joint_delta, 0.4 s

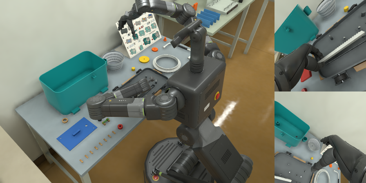R joints 125 22 -80 85 -100 95 -119, 551 -58 1127, 0 0 -100, 100 0 0, 96, tips 15 -12 123, 21 106 124, 4 106 125, -13 107 122, -28 104 102. L joints 87 35 -103 134 33 -91 102, 392 83 765, 0 1 -100, -100 2 0, 7, tips 16 -34 124, 23 -57 126, 7 -55 125, -10 -43 56, -22 -42 51. Torso joints 193. Base. Camera -299 823 1848, 46 -53 -71, -75 -66 0

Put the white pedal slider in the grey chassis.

L499502499499498503498493t501481493i498508497m499510495r500500499l501501501
